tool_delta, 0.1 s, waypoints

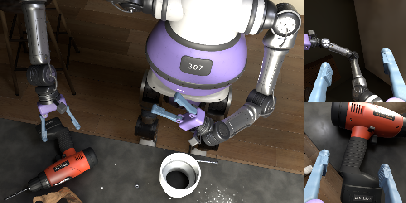R -252 1037 549, 22 84 -50, -89 -3 -45, 100. L 91 855 556, -82 -54 18, 52 -84 -16, 100. Camera 1104, 5 83 55, 100 -6 0

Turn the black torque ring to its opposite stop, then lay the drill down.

R523501419500500501500 L500500500501500500500
